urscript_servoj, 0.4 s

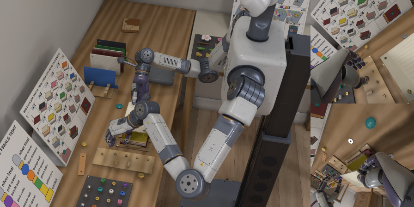R joints 19 14 -18 99 65 -90 114, 485 -9 109, -8 99 -7, 6 -7 -100, 0, tips 15 40 123, 21 55 125, 4 54 124, -13 53 122, -27 53 109. L joints 26 45 -41 122 24 -82 51, 498 201 95, 0 0 -100, -100 0 0, 31, tips 15 -24 125, 21 -70 126, 4 -70 126, -12 -70 122, -28 -72 110. Torso joints 734. Base. Camera 230 1342 1325, 9 -75 -66, -98 -17 6
servoj([0.3251, 0.2447, -0.3218, 1.7218, 1.1427, -1.5787, 1.9910]) # right
rq_move(255) # right
set_thumb([0.015, 0.040, 0.123]) # right
set_index([0.021, 0.055, 0.125]) # right
set_middle([0.004, 0.054, 0.124]) # right
set_ring([-0.013, 0.053, 0.122]) # right
set_little([-0.027, 0.053, 0.109]) # right
servoj([0.4522, 0.7809, -0.7121, 2.1334, 0.4130, -1.4385, 0.8873]) # left
rq_move(173) # left
set_thumb([0.015, -0.024, 0.125]) # left
set_index([0.021, -0.070, 0.126]) # left
set_middle([0.004, -0.070, 0.126]) # left
set_ring([-0.012, -0.070, 0.122]) # left
set_little([-0.028, -0.072, 0.110]) # left
set_torso([0.734])
set_base([0.000, 0.000, 0.0000])

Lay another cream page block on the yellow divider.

servoj([0.3125, 0.2416, -0.3224, 1.6893, 1.1455, -1.5623, 1.9676]) # right
set_thumb([0.016, 0.060, 0.114]) # right
set_index([0.020, 0.042, 0.120]) # right
set_middle([0.004, 0.050, 0.123]) # right
set_ring([-0.013, 0.051, 0.121]) # right
set_little([-0.027, 0.054, 0.109]) # right
set_index([0.021, -0.069, 0.126]) # left
set_little([-0.027, -0.072, 0.110]) # left
set_base([0.000, 0.000, 0.0001])
